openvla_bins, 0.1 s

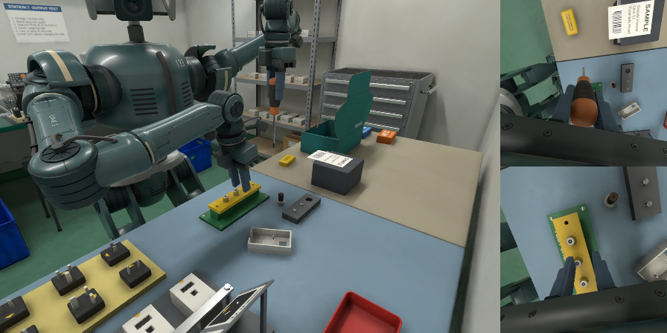R -23 44 684, 13 81 56, 73 31 -61, 27. L 69 -201 753, 1 90 43, 49 37 -79, 29. Base. Camera 413, -1 -90 -43

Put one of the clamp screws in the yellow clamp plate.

140 128 127 126 137 137 41 128 128 128 128 128 128 0 128 128 128
